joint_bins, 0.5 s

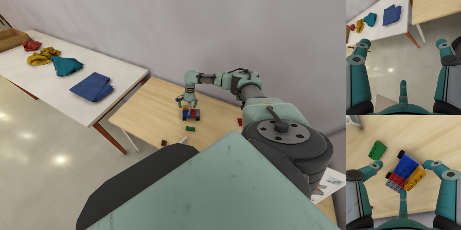R joints 59 52 -82 72 112 -91 76, 467 -402 92, -17 9 -98, 84 -50 -19, 98, tips 0 -57 147, 49 29 146, -49 28 146. L joints -30 68 74 122 -109 106 -142, 347 464 495, 66 -35 -66, -56 -82 -12, 142, tips 0 82 147, 71 -41 147, -71 -41 147. Torso joints 471. Base. Head -32 55. Camera 86 -38 756, 49 -30 -82, -53 -85 0

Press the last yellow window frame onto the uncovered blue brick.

134 132 128 136 133 120 135 176 128 128 128 128 128 128 128 128 128 128 128 128 128 128 128 128 255 128 128 128 128 128 128 128 128 128 128 128 128 128 128 128
